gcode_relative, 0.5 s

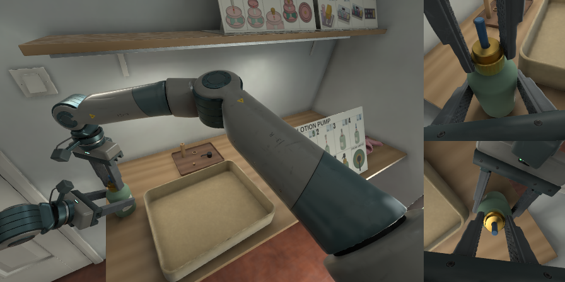R 574 204 143, 0 0 -100, 52 85 0, 38. L 580 198 65, 58 -58 -58, -71 -71 0, 71. Head -14 36. Camera 140 -18 586, 78 -20 -59, -24 -97 0

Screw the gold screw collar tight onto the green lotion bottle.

T1 G91 G1 X0.3 Y0.0 Z-0.1 A0.1 B0.0 C-13.1 S30.3
T2 G91 G1 X0.0 Y0.0 Z0.0 A0.0 B0.0 C0.0 S60.6
